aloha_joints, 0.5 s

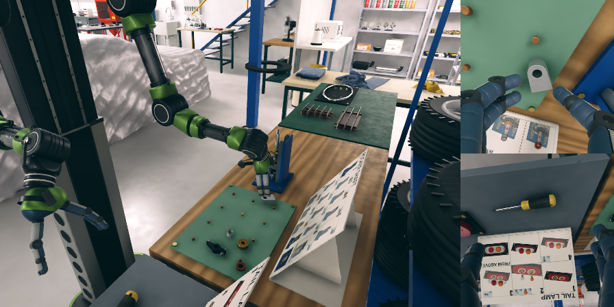R joints 0 -41 137 -44 -68 -70, 335 -290 1079, 57 0 -82, 0 100 0, 126, tips 0 -75 146, 12 74 147, -12 74 147. L joints -1 13 77 -41 -93 -67, 564 293 952, 19 6 -98, -31 95 0, 38, tips 0 28 146, 12 -27 147, -12 -27 147. Torso joints 829. Base. Camera 875 -511 1581, -44 75 -49, 86 51 1
[-0.021, 0.221, 1.336, -0.720, -1.624, -1.174, 0.30, 0.000, 0.028, 0.146, 0.012, -0.027, 0.147, -0.012, -0.027, 0.147, -0.005, -0.719, 2.395, -0.762, -1.192, -1.227, 1.00, 0.000, -0.075, 0.146, 0.012, 0.074, 0.147, -0.012, 0.074, 0.147, 0.829, 0.000, 0.000, 0.000]

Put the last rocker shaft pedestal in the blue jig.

[-0.026, 0.240, 1.271, -0.714, -1.630, -1.088, 0.30, 0.000, 0.027, 0.145, 0.012, -0.027, 0.147, -0.012, -0.026, 0.146, -0.005, -0.719, 2.395, -0.762, -1.192, -1.227, 1.00, 0.000, -0.075, 0.146, 0.012, 0.074, 0.147, -0.012, 0.074, 0.147, 0.829, 0.000, 0.000, 0.000]
